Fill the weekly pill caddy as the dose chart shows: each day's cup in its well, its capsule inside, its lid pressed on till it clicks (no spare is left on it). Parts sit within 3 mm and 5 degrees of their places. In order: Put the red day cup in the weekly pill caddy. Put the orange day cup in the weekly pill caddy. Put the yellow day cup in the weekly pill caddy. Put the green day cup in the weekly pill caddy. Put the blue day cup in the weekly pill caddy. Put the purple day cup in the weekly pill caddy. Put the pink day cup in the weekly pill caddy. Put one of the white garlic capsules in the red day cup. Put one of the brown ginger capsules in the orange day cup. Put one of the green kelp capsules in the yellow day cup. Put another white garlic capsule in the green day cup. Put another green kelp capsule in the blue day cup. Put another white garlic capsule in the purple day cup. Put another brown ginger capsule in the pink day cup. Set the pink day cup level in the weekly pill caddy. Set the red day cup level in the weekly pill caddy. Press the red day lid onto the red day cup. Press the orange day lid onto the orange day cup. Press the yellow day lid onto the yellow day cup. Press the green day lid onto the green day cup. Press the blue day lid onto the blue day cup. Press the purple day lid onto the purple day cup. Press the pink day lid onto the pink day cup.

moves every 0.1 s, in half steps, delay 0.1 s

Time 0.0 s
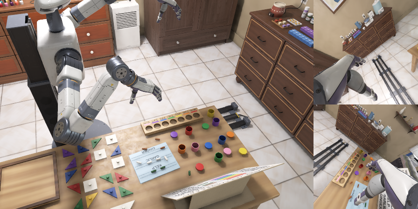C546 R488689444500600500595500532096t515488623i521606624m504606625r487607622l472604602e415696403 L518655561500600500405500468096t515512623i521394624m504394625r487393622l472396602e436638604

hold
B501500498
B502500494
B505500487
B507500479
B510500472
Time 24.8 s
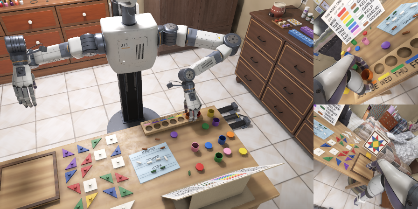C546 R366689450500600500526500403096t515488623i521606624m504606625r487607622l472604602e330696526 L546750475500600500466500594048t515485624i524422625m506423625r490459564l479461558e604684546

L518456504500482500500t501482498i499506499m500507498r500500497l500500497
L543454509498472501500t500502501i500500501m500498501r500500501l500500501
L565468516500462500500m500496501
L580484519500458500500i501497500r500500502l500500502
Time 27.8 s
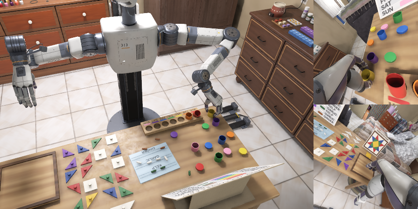C546 R366689450500600500526500403096t515488623i521606624m504606625r487607622l472604602e330696526 L579752483500600500419500558030t515477624i524432625m506432625r490460565l479461559e607684563

Lr500500497
L500490500t502477493i498513496m499512496r500500497l501499498
L500472500500504500500l500500498
L492450497500512500500r500500497l500500498
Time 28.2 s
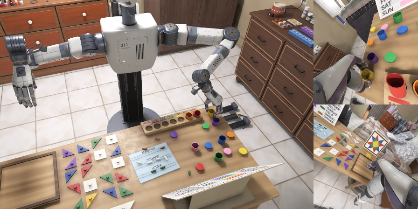C546 R366689450500600500526500403096t515488623i521606624m504606625r487607622l472604602e330696526 L579750483500600500419500559028t515476624i524433625m506433625r490460561l479460555e607683564

L474432493500522500500l500500498e503480510
L445436486500530500500i499513497r500499497l500499498e502480486
L417458476500536500500e499484455
L397482471500538500500
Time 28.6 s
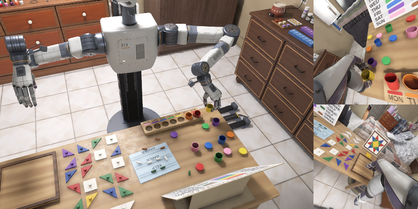C546 R366689450500600500526500403096t515488623i521606624m504606625r487607622l472604602e330696526 L570739480500600500430500572028t515476624i524433625m506433625r490459558l479460553e607680562

L391496469500538500500r499499498l500499498
L392500471500538500500
L400500473500536500500t502478494i498512496m500510496r500499499
L408502476498532501500
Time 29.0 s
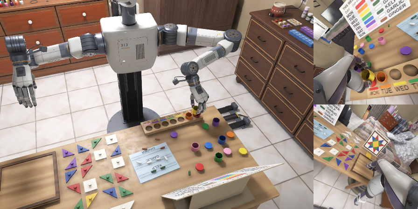C546 R366689450500600500526500403096t515488623i521606624m504606625r487607622l472604602e330696526 L550739474501600500450500587028t515476624i524433625m506433625r490458556l478459551e604680546

L421506478498528501500t502479495i498511497r500498499
L439514482501522502500t503480495m500510497
L457524487501516502500
L476528492500510500500m500509497
